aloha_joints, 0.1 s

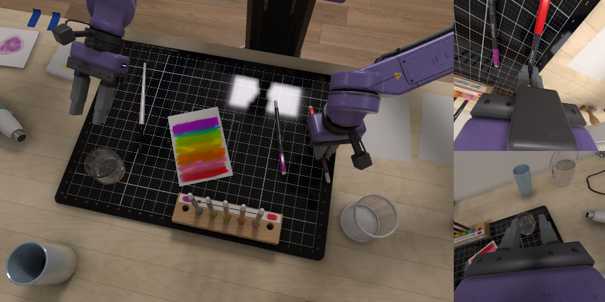R joints 161 40 13 127 -123 -46 -60, 579 -291 933, 84 -12 -53, -14 -99 0, 39. L joints 114 45 64 107 -57 -89 -76, 506 175 819, 11 2 -99, -33 94 -2, 8. Torso joints 601. Base. Camera 791 46 1499, -33 -10 -94, -24 97 -2
[1.981, 0.781, 1.120, 1.872, -0.988, -1.550, -1.324, 0.09, 2.814, 0.702, 0.229, 2.208, -2.139, -0.806, -1.053, 0.42, 0.601, 0.000, 0.000, 0.000]

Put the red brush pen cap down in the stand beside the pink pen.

[2.061, 0.822, 1.122, 2.006, -1.156, -1.523, -1.239, 0.00, 2.812, 0.703, 0.229, 2.209, -2.141, -0.806, -1.051, 0.42, 0.602, 0.000, 0.000, 0.000]
